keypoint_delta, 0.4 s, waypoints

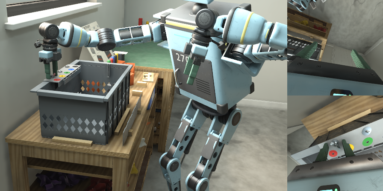R -412 450 1391, 1 100 0, 33 0 95, 44. L 181 320 1058, -21 98 1, -3 0 -100, 110. Base. Camera 703, 2 36 93, 100 -5 0

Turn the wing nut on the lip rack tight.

R500500500526499535472500465 L500500500 B500500500
